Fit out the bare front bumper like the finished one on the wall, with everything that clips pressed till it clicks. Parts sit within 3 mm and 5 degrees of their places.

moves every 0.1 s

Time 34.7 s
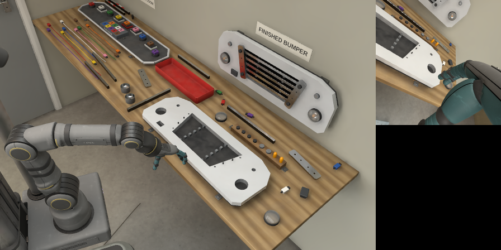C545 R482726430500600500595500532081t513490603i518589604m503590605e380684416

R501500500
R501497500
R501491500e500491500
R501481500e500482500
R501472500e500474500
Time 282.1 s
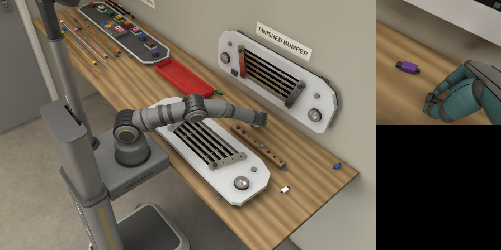C545 R578787537474591532578501563006t513526604i513550606m506538553e505713482

R498509498520500515500
R499510498512500510500t501511497i502489496
Rt501507498i501492497
R499504500503500502500t501505499i501494498m500499501
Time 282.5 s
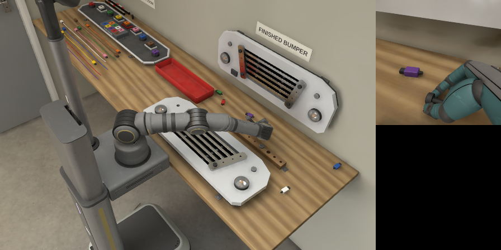C545 R577789537459576551578500563006t513526604i513550606m506538553e507725479

Rt501506499m500499502
Rm500499503
R500500500
hold
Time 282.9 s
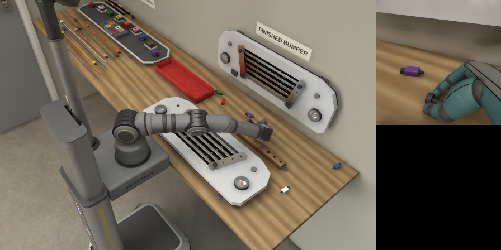C545 R577790537459575552578500563006t513525605i513551606m506537555e507726479

hold
Rt501506499i501495499
Rt500503499i500498499
Rt500499500i500500499
R500499500i500501500
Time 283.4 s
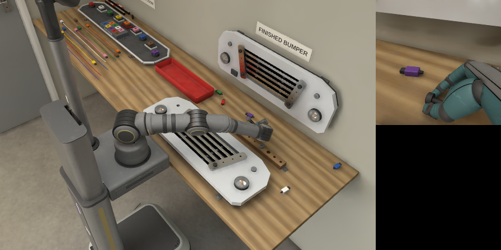C545 R577790537459575551578500563007t513525605i513552606m506537556e507726479

Rt500498500i500501500
Rt500498500i500502500
Rt500496500i500504500
Rt500491500i500510500m500499502
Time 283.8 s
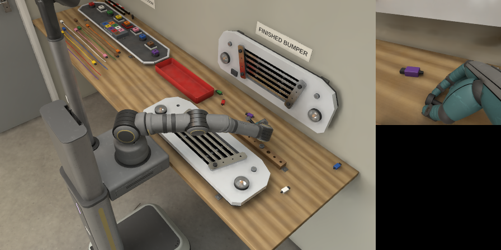C545 R577789537459575551578500563011t513522605i513554606m506537556e507726479

Rt500493500m500499503
Rt500496500m499500505
Rm499500505
hold
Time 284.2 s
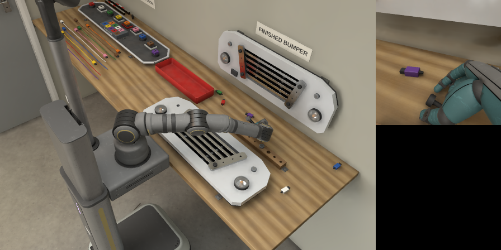C545 R577789537459575551578500563021t513516605i513562606m505536560e507726479

hold
hold
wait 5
R500494500
R500486500499500500500
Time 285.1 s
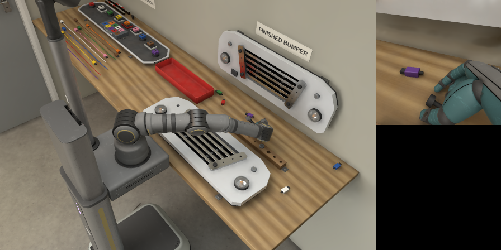C545 R577789537459575551578500563021t513516605i513563606m505536562e507726479

R499476500494500495500
R497469499486500489500
R495466498478500482500
R493465497473500478500
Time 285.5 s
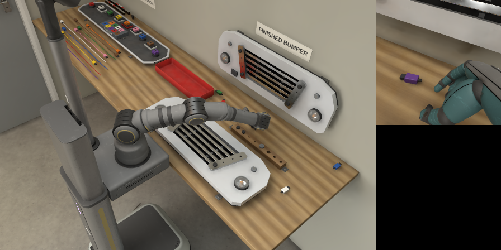C545 R576780537469587538578500563021t513516605i513563606m505536562e504712479

R493466496471500477500
R493468496471500477500
R494472497474500479500
R495477498479500483500
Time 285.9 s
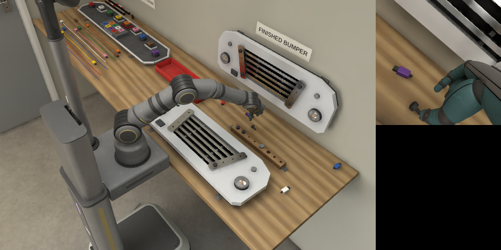C545 R575770535493599509578500563021t513516605i513563606m505536562e495692486

R497485499486500489500
R499492499
hold
hold
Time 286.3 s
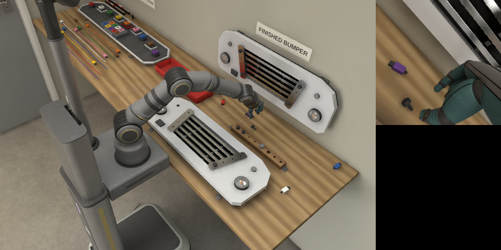C545 R575767534500600500578500563021t513516605i513563606m505536562e490687491

hold
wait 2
R501511504493501495500
R501524508485502489500
R501538513478503483500
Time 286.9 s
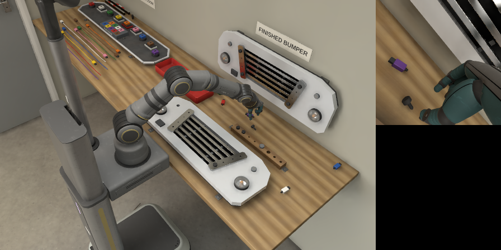C545 R575771535504600494579501562021t513516605i513563606m505536562e489688494

R502542515475503480500
R502539513479502482500
R502532510485501486500
R502526505492501492500
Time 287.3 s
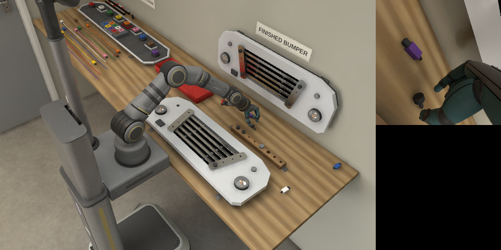C545 R576784538521593470580501559021t513516605i513563606m505536562e484696515

R501523502
R500515500
R500508499
hold
